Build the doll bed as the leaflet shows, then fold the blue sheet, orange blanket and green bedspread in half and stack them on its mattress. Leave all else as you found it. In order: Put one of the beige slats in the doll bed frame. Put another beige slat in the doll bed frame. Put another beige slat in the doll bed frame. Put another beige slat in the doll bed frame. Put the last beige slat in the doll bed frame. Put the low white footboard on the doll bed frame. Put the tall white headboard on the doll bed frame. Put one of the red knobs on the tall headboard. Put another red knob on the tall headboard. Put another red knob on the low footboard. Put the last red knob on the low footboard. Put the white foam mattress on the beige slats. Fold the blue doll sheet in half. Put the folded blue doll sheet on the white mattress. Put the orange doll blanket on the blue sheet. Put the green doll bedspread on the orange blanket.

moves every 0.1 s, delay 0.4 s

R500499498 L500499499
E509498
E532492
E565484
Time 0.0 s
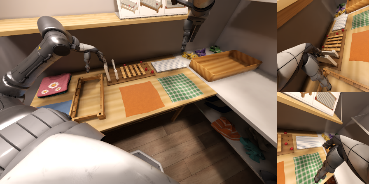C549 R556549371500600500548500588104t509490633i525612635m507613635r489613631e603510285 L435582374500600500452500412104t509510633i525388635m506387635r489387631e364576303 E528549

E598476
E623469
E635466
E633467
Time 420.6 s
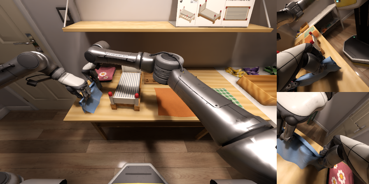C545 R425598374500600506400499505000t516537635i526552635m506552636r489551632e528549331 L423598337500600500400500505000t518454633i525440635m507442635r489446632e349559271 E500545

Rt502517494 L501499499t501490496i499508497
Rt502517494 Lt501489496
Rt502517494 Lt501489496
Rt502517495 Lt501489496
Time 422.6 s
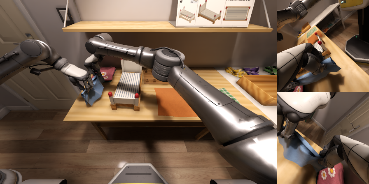C545 R429591385501599513400500506000t516537635i526552635m506552636r489551632e527545330 L426590347499600501400499506000t518455633i525441635m506443635r489446632e355561283 E500545

R521496508503500500500t502517494 L520494509t501489496
R523498506504500500500t502517495e520499506 L523496508t501489496
R523499506504500500500t502517495 L523495507501500500500t501489496
R524499506503500500500t502517495 L523495506t501489496
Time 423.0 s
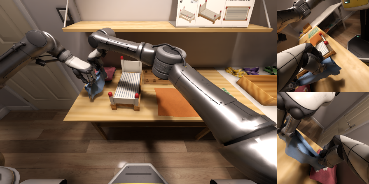C545 R434586393501598518400500509000t516537635i526552635m506552636r489551632e530543331 L431585354500600502400500508000t518455633i525441635m506443635r489446632e360561292 E500545

R523499505503500500500t502517494 L523496506t501489496
R523500505503500500500t502517494 L523497505501500500500t501489496
R522500504502500500500t502517494 L522498504t501489496
R521501502501500501500t502517495 L521499501501500501500t501489496
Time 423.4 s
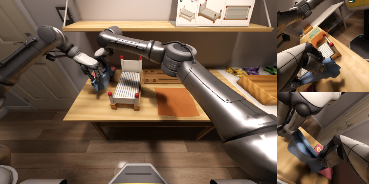C545 R444585396501597523400499508000t516537635i526552635m506552636r489551632e540542333 L440582358499600502400499508000t518455633i525441635m506443635r489446632e366562300 E500545

R519502500501500501500t502517495 L519500500501500502500t501489496
R518502498501500502500t502517495 L519501498501500502500t501489496
R518502498500500502500t502517494 L519501498501500502500t501489496
R518502498500500502500t502517494e518503500 L519501497501500502500t501489496
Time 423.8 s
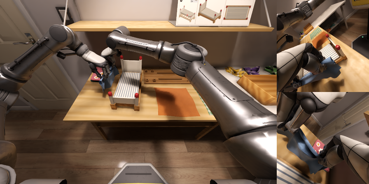C545 R453585399501596527400499509000t516537635i526552635m506552636r489551632e550544334 L450582360499600503400499508000t518455633i525441635m506443635r489446632e371562306 E500545

R517502497500500502500t502517495 L518502497501500502500t501489496
R516503497500500503500t502517495 L518502497500500502500t501489496
R516504498500500503500t502517495 L517503498500500503500t501489496
R515504499499500503500t502517494 L516504498501500503500t501489496
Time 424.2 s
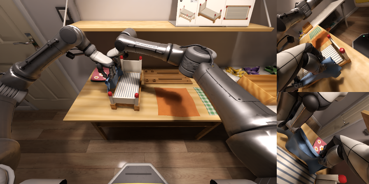C545 R461587399499596528400496509000t516537635i526552635m506552636r489551632e560545335 L458583360496600504400495508000t518455633i525441635m506443635r489446632e376563310 E500545

R513504499499499504500t502517494 L514505498501500504500t501489496
R511505498499499505500t502517495 L513506498501500504500t501489496
R511506498499500505500t502517495 L512507498501500505500t501489496
R511506498499500505500t502517495 L512507497500500505500t501489496
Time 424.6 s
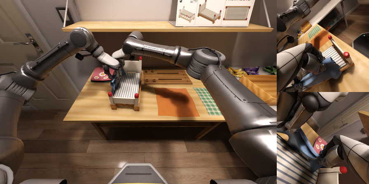C545 R467589398495596528401492509000t516537635i526552635m506552636r489551632e568549334 L465585360492600504401491508000t518455633i525441635m506443635r489446632e380563314 E500545

R511505499499500505500t502517494 L513507497500500505500t501489496
R511505498499500505500t502517494 L513507498501500505500t501489496
R511506498499500505500t502517495 L513508498501500505500t501489496
R511506499499500505500t502517495 L512508498501500505500t501489496
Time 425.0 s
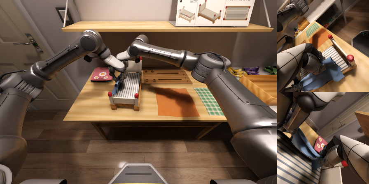C545 R471592398488596526401485508000t516537635i526552635m506552636r489551632e575553333 L470588359485599505402484508000t518455633i525441635m506443635r489446632e385563318 E500545

R509505499499499505500t502517495 L512507498501500505500t501489496
R509506498499499505500t502517494 L511507498501500505500t501489496
R510506498500500506500t502517495 L511507498500500505500t501489496
R509506499499500506500t502517495 L511508498500500505500t501489496
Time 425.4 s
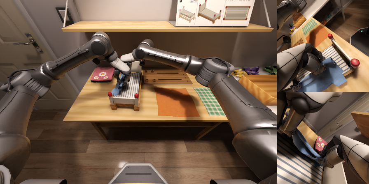C545 R476595397481595525403478509000t516537635i526552635m506552636r489551632e580558331 L475592359477597505403477508000t518455633i525441635m506443635r489446632e391563321 E500545

R508506499499499506500t502517495 L511508498501500505500t501489496
R508505498499499506500t502517494 L509508498501500506500t501489496
R509505498499500506500t502517494 L509507498501500506500t501489496
R509506498499500506500t502517494e507510496 L510507498501500506500t501489496
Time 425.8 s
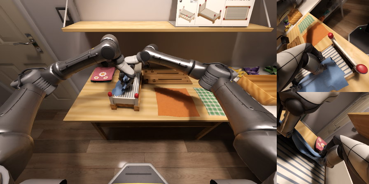C545 R479597397472593524405470508000t516537635i526552635m507552636r489551632e585564329 L479596358470595506405469508000t518455633i525441635m506443635r489446632e397563325 E500545

R508506499500499506500t502517495e506512495 L510507498501500505500t501489496
R507505499500499505500t502517495 L510507499500500505500t501489496
R507505498499500505500t502517495 L508507499500500505500t501489496
R506504498499500504500t502517494 L506505498501500504500t501489496
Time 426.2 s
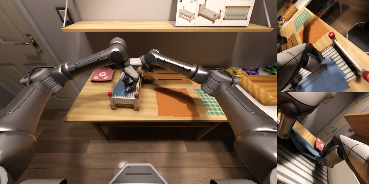C545 R483600397464591522408461508000t516538635i526552635m507552636r489551632e590569327 L483599358461592507408461507000t518455633i525441635m506443635r489446632e403563328 E500545

R504503498t502517494 L505503498t501489496
R501500499500500501500t502517494 Lt501489496
Rt502517495 L500500499500500500500t501489496
Rt502517495 Lt501489496
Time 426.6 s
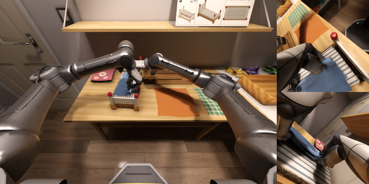C545 R485603396456587521412454508000t516538635i526552635m507552636r489551632e592574325 L486603358454589507412454507000t518455633i525441635m506443635r489446632e408563330 E500545

Rt502517495 Lt501489496
Rt502517494 Lt501489496
Rt502517494 Lt501489496
R499499499t502517494 Lt501489496
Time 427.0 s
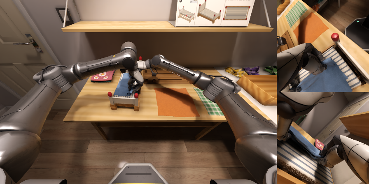C545 R486603397455587521412453508000t516538635i526552635m507552636r489551632e593575324 L487604358453588507412453507000t518455633i525441635m506443635r489446632e409563330 E500545

Rt502517495 Lt501489496
R499499498t502517495 Lt501489496
Rt502517495 Lt501489496
Rt502517495 Lt501489496
Rt502517494 Lt501489496
Rt502517494 Lt501489496
